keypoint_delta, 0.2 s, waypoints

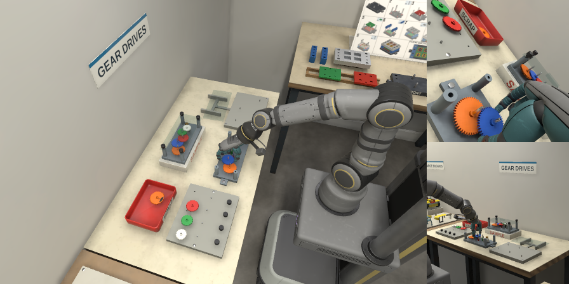R 44 755 578, 0 100 0, -100 0 6, 26, tips 12 12 104, 12 65 105, 5 37 53. Base. Camera 791, -1 75 66, 100 1 0

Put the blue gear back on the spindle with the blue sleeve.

R500489500509500499492500501t500494500i500507500m500499504 B500500500
